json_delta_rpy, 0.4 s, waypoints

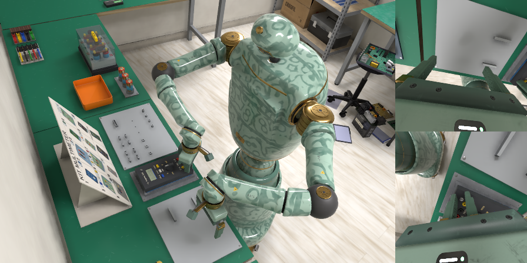R 419 20 861, 0 0 -100, 81 58 0, 19. L 497 278 927, 0 0 -100, -4 -100 0, 110. Base. Camera 881 688 1953, -40 -55 -73, -85 52 8

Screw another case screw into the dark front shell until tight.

{"right": {"position": {"x": -2.9, "y": -3.9, "z": 0.0}, "rotation": {"roll": 0.1, "pitch": 0.1, "yaw": 47.4}}, "left": {"position": {"x": -0.1, "y": 0.0, "z": 0.1}, "rotation": {"roll": 0.0, "pitch": -0.1, "yaw": 0.0}}, "base": {"forward": 0.1, "left": 0.0, "turn_left": 0.0}}
